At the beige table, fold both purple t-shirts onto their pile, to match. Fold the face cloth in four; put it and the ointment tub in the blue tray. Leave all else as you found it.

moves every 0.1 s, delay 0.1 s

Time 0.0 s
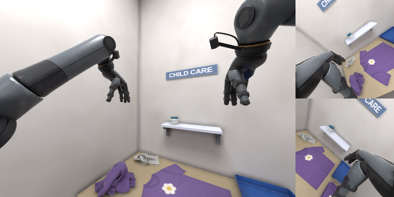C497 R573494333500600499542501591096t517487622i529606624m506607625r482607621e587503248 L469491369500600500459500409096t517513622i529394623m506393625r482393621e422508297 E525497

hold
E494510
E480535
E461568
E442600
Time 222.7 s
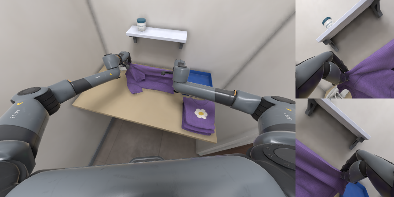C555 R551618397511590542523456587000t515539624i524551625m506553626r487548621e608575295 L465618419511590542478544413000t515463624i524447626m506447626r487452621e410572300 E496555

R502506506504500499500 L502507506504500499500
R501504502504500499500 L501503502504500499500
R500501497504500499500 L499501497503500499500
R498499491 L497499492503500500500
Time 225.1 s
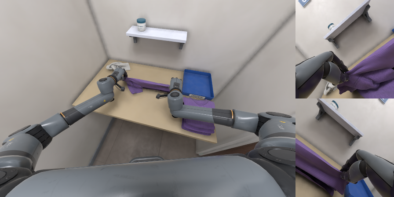C554 R544631371514584553521446581000t515539624i524551625m506553626r487548621e611585285 L459632394513584553479554419000t515463624i524447626m506447626r487452621e400594273 E496555

R498513494 L498513493
R499513494 L499513494
R499513494 L499512495
R499511495 L498512495
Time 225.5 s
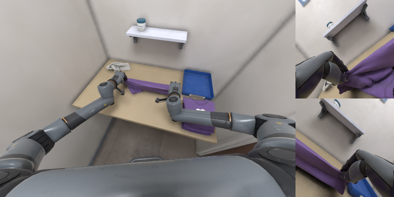C554 R544637369514584553521446581000t515539624i524551625m506553626r487548621e610587284 L458637391513584553479554419000t515463624i524447626m506447626r487452621e402599270 E496555

R499509497 L499509497
R500506498 L499506498
hold
L500501500
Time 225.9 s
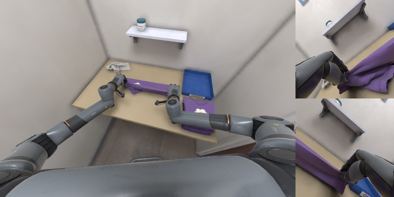C554 R543640368514584553521446581000t515539624i524551625m506553626r487548621e609588283 L458640390513584553478554419000t515463624i524447626m506447626r487452621e403601268 E496555

R500500500
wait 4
R500501499 L500501499
R500503498 L499503498
R499505497 L499505496
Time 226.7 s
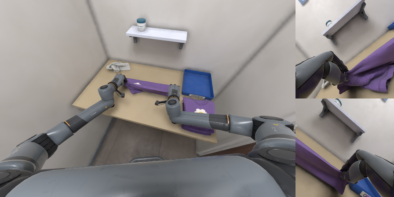C554 R543640367514584553521446581000t515539624i524551625m506553626r487548621e609589283 L458640390513584553478554419000t515463624i524447626m506447626r487452621e403601268 E496555

R498506496 L498506495500500499500
R498508494 L498507494
R498508493 L498508494e500503494
R498508493501499500500 L498508493e500503494
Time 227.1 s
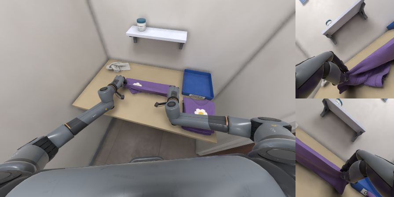C554 R543643365514584553521446581000t515539624i524551625m506553626r487548621e608590282 L457643387514584553479554419000t515463624i524447626m506447626r487452621e404603265 E496555

R498508493 L497508493e501505492
R498508492500500500500 L498508492e502506490
R498508492 L498507492e502506490
R498508492 L498507491
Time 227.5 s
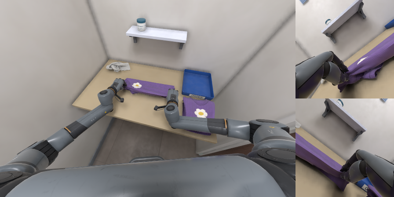C554 R542647362513584553521445581000t515539624i524551625m506553626r487548621e608592281 L456647384514584553479555419000t515463624i524447626m506447626r487452621e404605261 E496555

R498507491 L497506491
R498505490 L497506491
R497505490e500501499 L498505491
R497504490 L497504490
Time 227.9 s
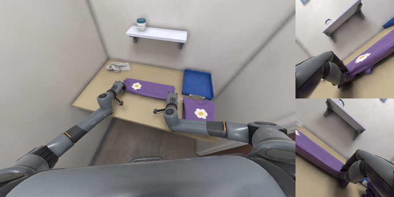C554 R541649358513584553521445581000t515539624i524551625m506553626r487548621e608593280 L455649380514584553479554419000t515463624i524447626m506447626r487452621e405607257 E496555

R498503491 L497503490
R498502491 L497503490
R498502491 L498501492
R498501493 L498501494
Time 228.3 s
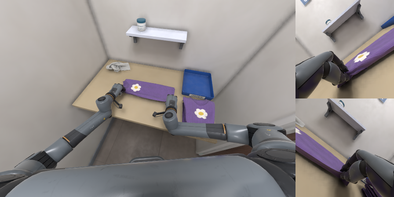C554 R540650355513584553521445581000t515539624i524551625m506553626r487548621e608594279 L454651377514584553479555419000t515463624i524447626m506447626r487452621e405608253 E496555

R499501495 L499500496
R500500498
hold
hold
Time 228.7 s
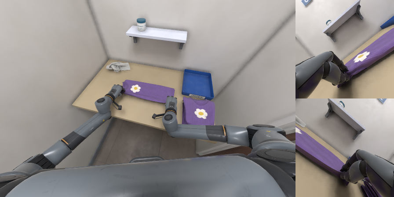C554 R539651353513584553521445581000t515539624i524551625m506553626r487548621e608595278 L454651375514584553479555419000t515463624i524447626m506447626r487452621e404608252 E496555

hold
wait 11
R499500498 L499500498
R499500496 L498500496
R498500494 L498500494
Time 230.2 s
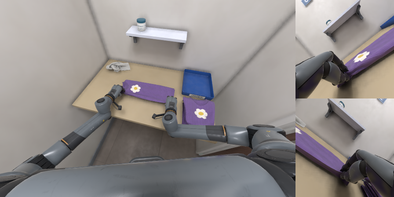C555 R539651352513584553521445581000t515539624i524551625m506553626r487548621e607595278 L453651374514584553479554419000t515463624i524447626m506447626r487452621e404608251 E496555

R498500492 L498500492
R498500490 L497500490
R498500489 L497500489500499500500
R497500488 L497499489
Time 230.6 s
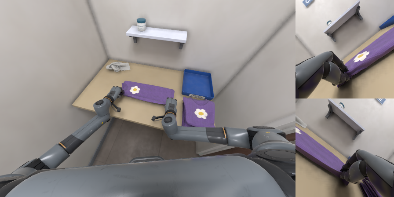C554 R538651348513584553521445581000t515539624i524551625m506553626r487548621e608596276 L452651370514584553479555419000t515463624i524447626m506447626r487452621e403608247 E496555

R497500489 L497500489
R497500490e499500500 L497500490
R497500491 L497501491
R498499494 L498500493
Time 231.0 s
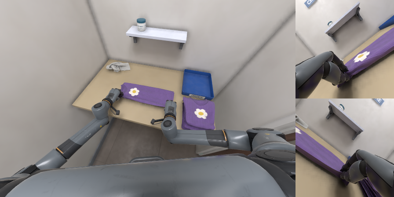C554 R537651344513584553521445581000t515539624i524551625m506553626r487548621e607596276 L451651366514584553480554419000t515463624i524447626m506447626r487452621e403608242 E496555

R499500495 L499500495
L499500498
hold
hold
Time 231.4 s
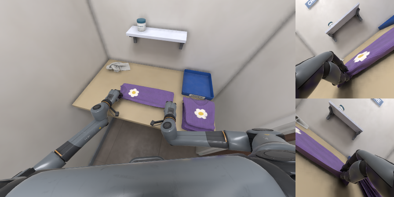C554 R537651342513584553521445581000t515539624i524551625m506553626r487548621e608597275 L451651364514584553480554419000t515463624i524447626m506447626r487452621e403608241 E496555

hold
R500499499499500500500t507537480i498479489m500488493r500502500 L500499499499500500500t507461479i498522489m500513492r500498500
R500498499498500500500t504515493i500496497m500502497r499508500 L500498499t503483492i500505496m500499497r499488501
R500498499t502488500i502517500m500515499r498526502 L500498499499500501500t501510499i501485500m500485499r498479501
R500498499499501500500t502477501i502522500m500520500r498525500 L500498499t501521500i502479500m500481499r498477500
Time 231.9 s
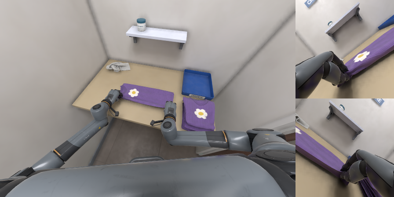C554 R537651342513585552521447582000t515540623i524554625m506556625r487553621e608596275 L451651364513584552480554418001t516462623i524445625m506444625r487445622e401607242 E496555

R500498499498501500500t502474500i502523499m500519500r498518499 L500497499498501500500t501524500i502478499m500483499r499485499
R499498499t500486499i501512499m500510499 L500497499t500514500i501489499m500490499r499492499
R499498499499500500500t500496500i500503500m500503500 L499498500499500500500t500504500i500497500m500496500
R500498499499500500500t499501500 L500498499499500501500
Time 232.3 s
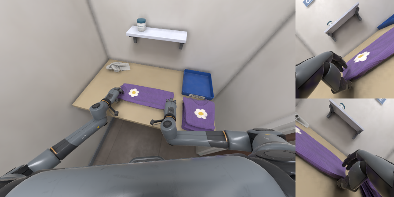C554 R536650342514585550521448583043t517517623i526576624m506576624r485576621e608596275 L451650364513586550479552417042t517483623i526423624m506425624r485426621e398604243 E496555

R500498499498500501500 L500497499498500501500t500499500i500501500
Rt500501500
R500499500
hold
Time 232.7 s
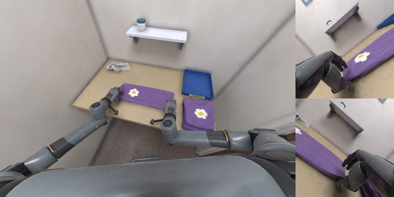C554 R536649341513587548522450584042t517518624i526576625m506576625r485576621e608596275 L451649363513587548478550416042t517483623i526424625m506424625r485424621e396602245 E496555

hold
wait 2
R500497498498500500500 L500496498499500500500
R499493495497500501500 L499492497497500501500
R499490493495500501500 L499488495495500501500
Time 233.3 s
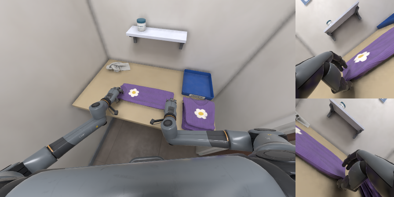C554 R536648341513587547522452585042t517518624i526576625m506576625r485576621e609595275 L450648363512587547478549416042t517482623i526424625m506424625r485424621e393599246 E496555

R498487492493499502500 L499487494493500502500e477468517
R498483494492499502500 L499484493492500502500
R499482497492498502500 L499482493491499502500
R499481499492495502500e511482504 L500482492491497501500
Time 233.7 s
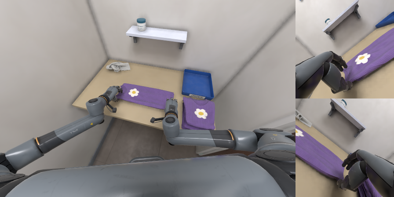C554 R536643338510592539522460589042t517518624i526576625m506576625r485576621e611593274 L450643361510591540477541412042t517482623i526424625m506424625r485424621e386589251 E496555

R499481500492492502500 L500482493491495500500
R499481501493491502500 L502483493492494500500
R498482502493491503500 L503484493492494500500
R498482503493491503500 L504484493492494500500
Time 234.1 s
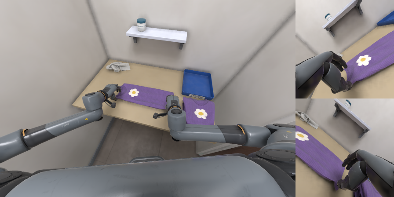C554 R535635338503596528513472595042t517518624i526576625m506576625r485576621e617583276 L450635357508596527485528405042t517482623i526424625m506424625r485424621e382577257 E496555

R498482503493491502500 L505484494493494500500
R497482503493491502500 L506484495493494500500
R497483503493491502500 L506485495492494500500
R496485503493492502500e505490499 L506487496493494500500
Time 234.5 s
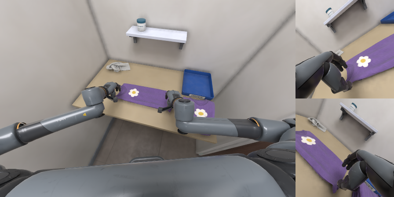C554 R533627339497598517500483599042t517518624i526576625m506576625r485576621e621574277 L452628354506598517494518402042t517482623i526424625m506424625r485424621e381574261 E496555

R497487503494493502500e502505492 L507489497494495500500
R499490503496495502500e500510490 L505492497495497500500
R499493502498496501500e500507493 L504494498497498500500
R499496501499498500500e499505498 L502497499
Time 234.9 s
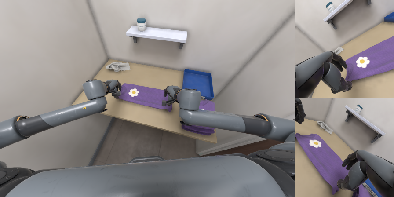C554 R532622340493599509491491599042t517518624i526576625m506576625r485577621e621576274 L455624352505599509500509400042t517482623i526424625m506424625r485424621e382573264 E496555

hold
hold
hold
R498500504500498501500t500497500i500503500m500502500r500502500 L503500500500498500500t500503500i500497500m500497500r500496500
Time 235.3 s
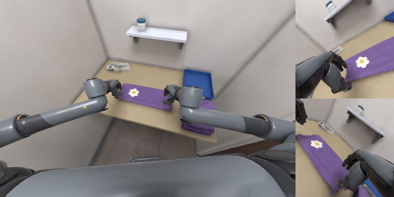C554 R532621340493599508490491599042t517518624i526576625m506576625r485576621e621576274 L455624352505599509501509400042t517482623i526424625m506424625r485424621e383573265 E496555

R495500509499495501500t500492500i501508500m500508500r499508500 L505500499500495499500t500509500i501491500m500491500r499491500
R492500515498492500500t500491500i501509500m500509500r499508500 L509500499499492498500r499491500
R489500519498490500500 L511500499499490498500e510510512
R487501523498488501500 L514501499499487498500
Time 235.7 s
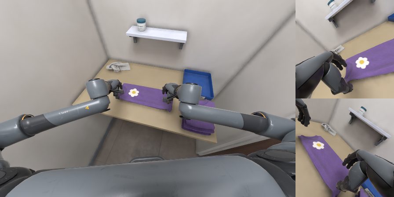C554 R529621344492600505481493598057t517510624i527584625m506584625r484584621e619576278 L458623352507599509510508401057t517490623i527416625m506416625r484416621e385576268 E496555

R486502525498486501500r500501500 L516501499499486498500
R486502525498485501500 L517500499499485498500
R486502525498485501500 L516500499499485498500
R486502524498485501500 L516502499499485497500
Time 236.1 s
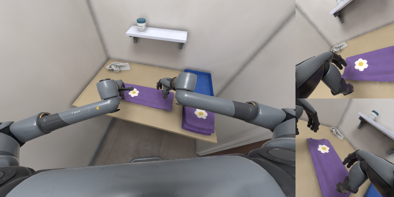C554 R523622355490599500462496592060t517508624i527585625m506585625r484585621e615575287 L465624351508599509531506405059t517491623i527415625m506415624r484415621e393584275 E496555

R487503523498486501500 L516502500499485497500
R487503522498486502500 L516501500499485498500
R488503521498485502500 L515501499499486498500
R488503520498485501500 L515501499499486497500e522510514
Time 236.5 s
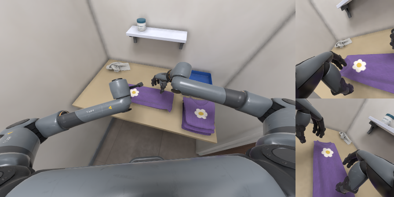C554 R517624364489599494442499582061t517508624i527585625m506585625r484585621e609574295 L472624351510599510552503414059t517491623i527415625m506415624r484415621e403591280 E496555

R488503520498486501500 L516501500499485497500
R488504519498486501500 L515502501500485498500
R488505519498486501500 L516503500500485499500
R488505519499486501500 L517504500500485499500
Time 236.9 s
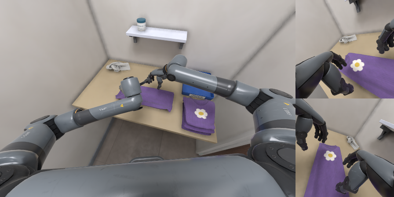C554 R512625373489599488426500567061t517508624i527585625m506585625r484585621e601572304 L478625351511599511569501428059t517491623i527415625m506415624r484415621e413596286 E496555

R488506519499487501500e476497519 L518506501501485499500
R487507518499487500500 L519508501501485499500e525501513
R487508518499487500500 L519510501501485499500e513473530
R488510517499487501500 L516511502501485499500e510464534
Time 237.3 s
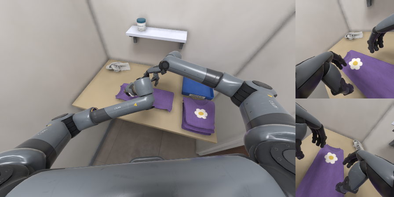C554 R506628380491598484414501551061t517508624i527585625m506585625r484585621e588572312 L486628352510598515584500446059t517491623i527415625m506415624r484415621e423594294 E496555

R490512515499487501500 L513512503501485499500e514472526
R492513512499487500500 L512514502501485499500e518482518
R493513509500487500500 L510514502501485499500e519489513
R496516504500490501500 L506516503501489499500e515498506
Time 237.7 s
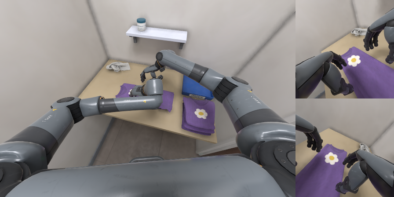C555 R502634386494598480406501533061t517508624i527585625m506585625r484585621e574573317 L492634353506598519594500466059t517491623i527415625m506415624r484415621e430585302 E496555

R498519501500494501500 L503518503500493500500e511504500
R499520499500497500500 L502520503e508506498
R499520497 L502520502e505505498
R500517497 L500517502
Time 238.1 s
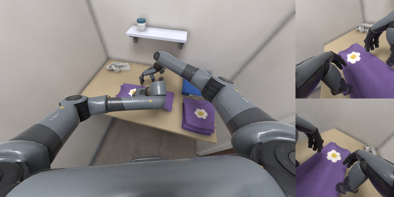C554 R501642387494598479403500525061t517508624i527585625m506585625r484585621e568576317 L493642355505598520597500475059t517491623i527415625m506415624r484415621e434587302 E496555

R500512497 L500512502
R499506498 L500507501500500499500
hold
R500500500
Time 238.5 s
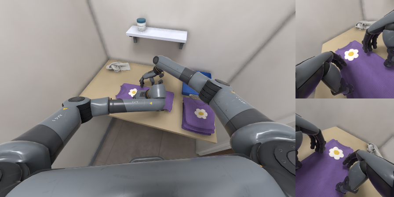C554 R501646386495598479403500525061t517508624i527585625m506585625r484585621e567578317 L493646355505598520597500475059t517491623i527415625m506415624r484415621e435588302 E496555

L500499499
R500501500 L500500499
R500506500501500500500 L501506500499500501500
R500511499503500500500 L501511500499500502500
R500514499503500500500 L501514500499500502500
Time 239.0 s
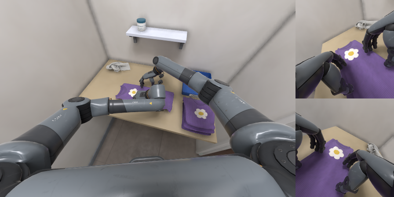C554 R501647386495598480403500525061t517508624i527585625m506585625r484585621e567578316 L493647355505598519597500475059t517491623i527415625m506415624r484415621e435588302 E496555

R500514499503500500500 L500513500498500502500
R499510499 L500509500
R500506499 L500505500
R500504499 L500503500
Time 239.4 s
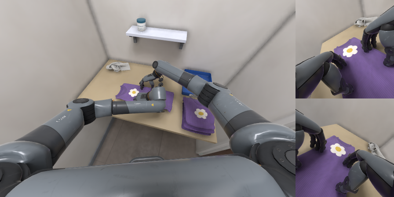C554 R501653385495599484403499525061t517508624i527585625m506585625r484585621e567581315 L493653355502599517597502475059t517491623i527415625m506415624r484415621e438590301 E496555

R500504499
L500503501
hold
hold
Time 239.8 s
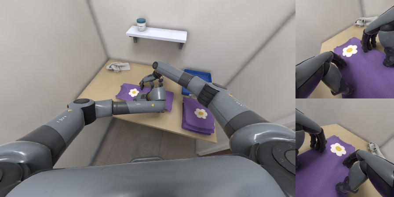C554 R501653386494599484403498525061t517508624i527585625m506585625r484585621e567581315 L493653356502598517597502475060t517492623i527415625m506415624r484415621e438590302 E496555

R501504499
Lm500499501
R500504499499500500500 L500503500
R500505500
L500504501
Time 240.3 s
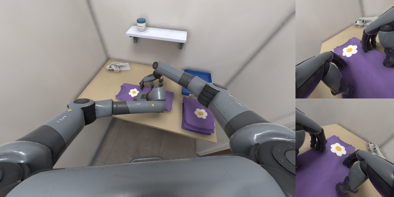C554 R501653386494599484403498525061t517508624i527585625m506585624r484585621e567581315 L493653356502598517597502475060t517492623i527415625m506415624r484415621e438590302 E496555

Rt500501500 Lt501501501
hold
hold
hold
Li500501500m500500501r500502500
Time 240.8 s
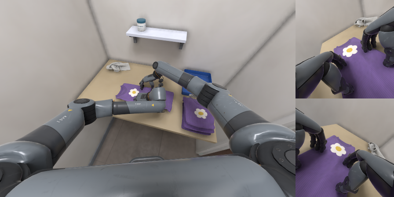C554 R501653386494599484403498525061t517508624i527585625m506585624r484585621e567581316 L493653356502598517597502475060t517492624i527415625m506415624r484415621e438590302 E496555

Lt500495499i500505500m500502500r501506500
Rt500503500i500498500m500498500r500497500 Lt500486499i499509500m500504500
Rt500505500i500496500m500495500r500495500 Lt501472496i499516499m500509499r500505500
Rt500505500 L500503500t503460489i498523496m500516498r501506500
R501504499t500505500i500496500m500495501r500495500 L500503500t503465487i498522494m500518497r501509500
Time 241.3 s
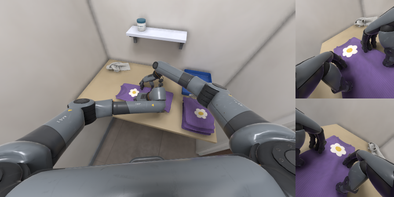C554 R501654386494599484403498525056t517510624i527582625m506583624r484582621e567581316 L493653356502598517597502475030t518472622i526429624m506421624r485421621e438590302 E496555

Rt500505500i500495500m500496501r500495500 Lt503477489i498519494m500517497r501512500
Ri500495500m500495500r500495500 L501503501t502486494i499515495m500512498r501511500
Rt500504500i500495500m500495500r500495500 Lt502485494i499517495m500510499r501509500
Rt500504500i499495500m500495500r500495500 Lt502483492i499518494m500510498r501507500
